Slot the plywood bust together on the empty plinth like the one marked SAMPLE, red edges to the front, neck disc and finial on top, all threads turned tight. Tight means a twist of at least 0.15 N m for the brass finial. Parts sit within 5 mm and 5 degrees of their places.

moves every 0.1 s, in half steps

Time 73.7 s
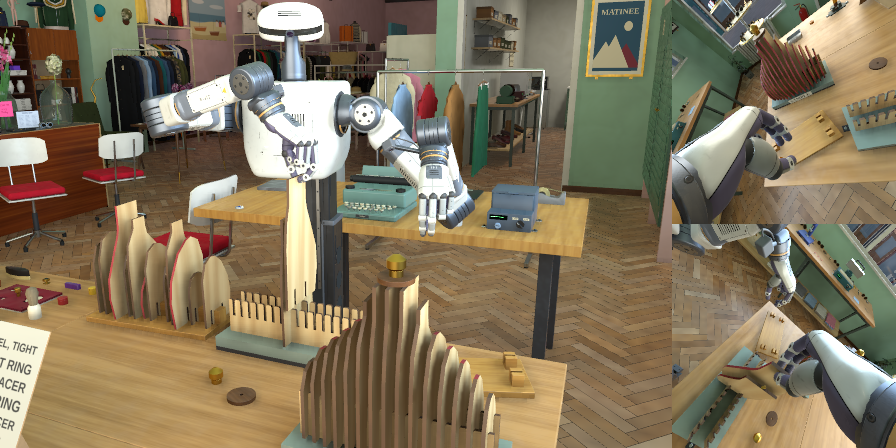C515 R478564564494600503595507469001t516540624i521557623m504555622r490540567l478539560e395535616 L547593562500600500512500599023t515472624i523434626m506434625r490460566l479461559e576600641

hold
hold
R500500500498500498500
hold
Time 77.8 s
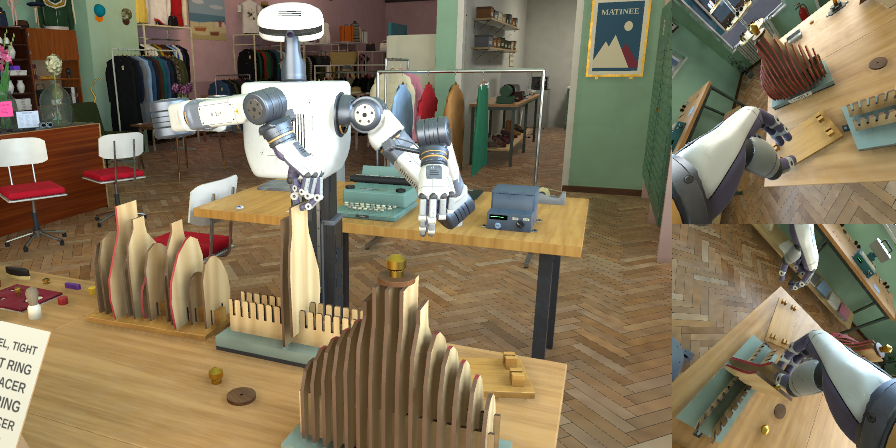C515 R479579563480598507593521471001t516539624i521557623m504555621r490540567l478539560e399536615 L547593562500600500512500599023t515472624i523434626m506434625r490460566l479461559e577600641

R510508498507498522500e552474494
R506510500502498516500
R500512500
R500512500
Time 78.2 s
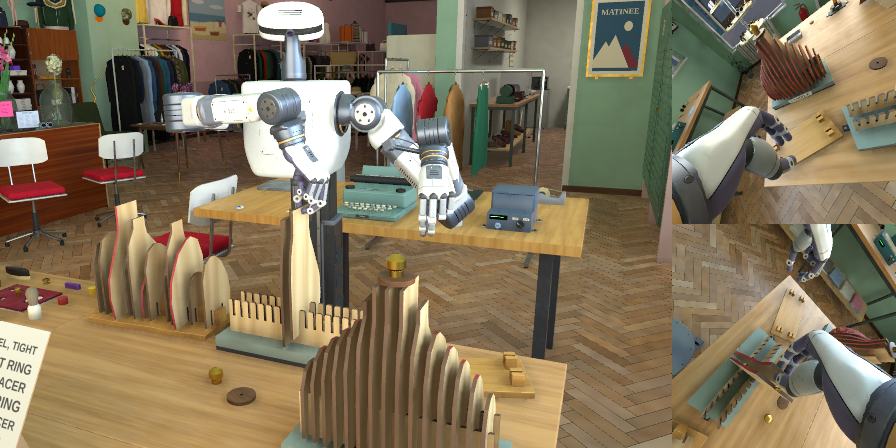C515 R479581563471595508591530472002t516539624i521557623m504555621r490540567l478539560e407533614 L547593562500600500512500599023t515472624i523434626m506434625r490460566l479461559e576600641

R500514500
R500512500
R500512500
R500512500
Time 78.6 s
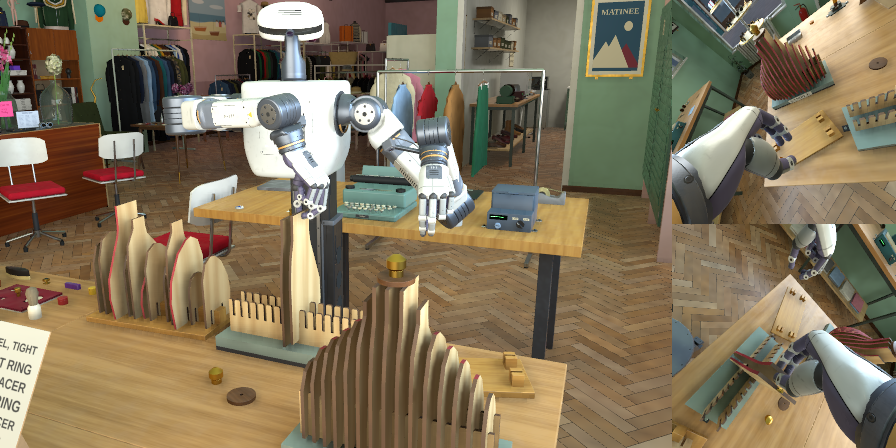C515 R479584563471595508591530472002t516539624i521557623m504555621r490540567l478539560e407534614 L547593562500600500512500599023t515472624i523434626m506434625r490460566l479461559e576600641

R500512500
R498510500
R498508500
hold
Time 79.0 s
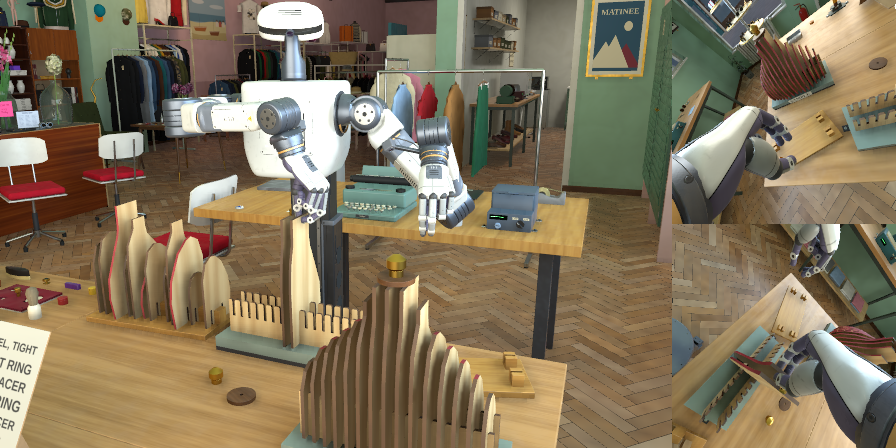C515 R479586563471595508591530472002t516539624i521557623m504555621r490540567l478539560e407536614 L547593562500600500512500599023t515472624i523434626m506434625r490460566l479461559e576600641

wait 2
R502498500t500507498i500497499m500497499
R502496500t500502500i500499500m500499500
R504486500t500499500i500501500m500501500
R504476500m500501500
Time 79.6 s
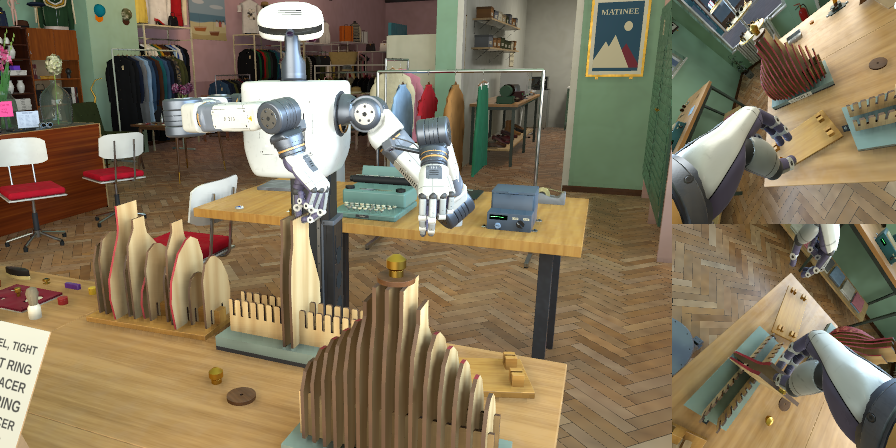C515 R479585563471595508591530472004t516538625i521557624m504555622r490540567l478539560e407536614 L547593562500600500512500599023t515472624i523434626m506434625r490460566l479461559e576600641

R502460500
R500450500t500501500m500499500
R496438502502504500500t499497500i501500501m501500502
R490434506502510500500t499496500i502500502m502502503e492458506
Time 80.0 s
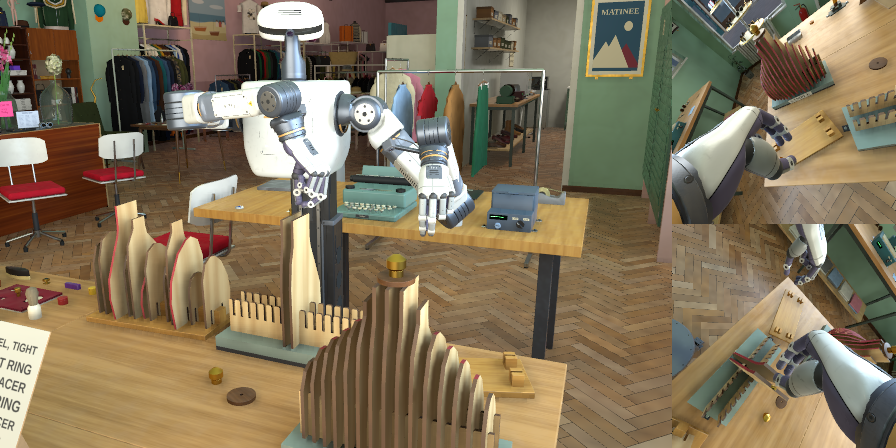C515 R480575563471595509591530472004t516538624i521558623m504555622r490540567l478539560e408531614 L547593562500600500512500599023t515472624i523434626m506434625r490460566l479461559e576600641

R478436513500520498500i502501502m502504503
R465444521498532498500i501501501e444450516
R449460531498544496500i501502500m501503501e419458522
R435472538498554496500e407462529
